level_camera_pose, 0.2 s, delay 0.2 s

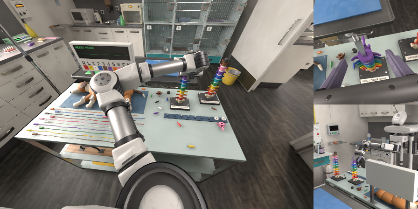R 182 344 570, 5 71 70, 100 0 -6, 81. Base. Camera 607, 0 72 69, 100 0 0
R546586393505571570600500494081 B500500500

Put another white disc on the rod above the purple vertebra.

R552583380505571570600499493041
